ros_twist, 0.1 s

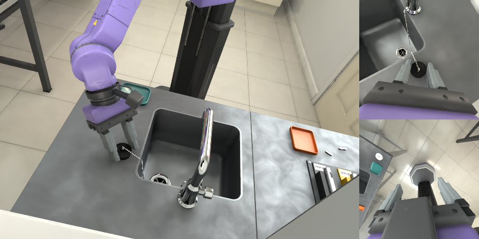R 424 4 1114, 0 0 -100, 0 -100 0, 94. L 558 462 842, -6 51 -86, 99 12 0, 41. Camera 727 750 1338, -50 -45 -74, -79 58 19

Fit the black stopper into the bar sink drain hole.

right_twist: {linear: {x: 0.000, y: 0.000, z: 0.000}, angular: {x: 0.00, y: 0.00, z: 0.00}}
right_gripper: {position: 0.094}
left_twist: {linear: {x: 0.000, y: 0.000, z: 0.000}, angular: {x: 0.00, y: 0.00, z: 0.00}}
left_gripper: {position: 0.034}
